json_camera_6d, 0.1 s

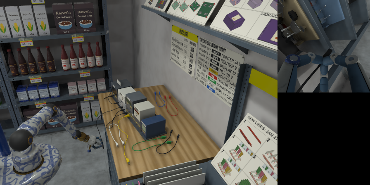R -302 440 1833, 72 46 53, -59 0 80, 0, tips 0 -9 133, 5 3 132, -8 6 134. Base. Camera 1790, -2 -89 -46
{"arm": {"position": [-0.302, 0.440, 1.833], "rotation": [-0.366, 0.889, -0.275, -0.594, 0.004, 0.805], "gripper": 0.000, "thumb": [0.000, -0.009, 0.133], "index": [0.005, 0.003, 0.132], "middle": [-0.008, 0.006, 0.134]}, "base": [0.000, 0.000, 0.000]}

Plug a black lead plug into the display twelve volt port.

{"arm": {"position": [-0.314, 0.422, 1.815], "rotation": [-0.416, 0.886, -0.205, -0.564, -0.075, 0.822], "gripper": 0.000, "thumb": [0.000, 0.001, 0.126], "index": [-0.006, -0.004, 0.123], "middle": [0.005, -0.003, 0.123]}, "base": [0.000, 0.000, 0.000]}
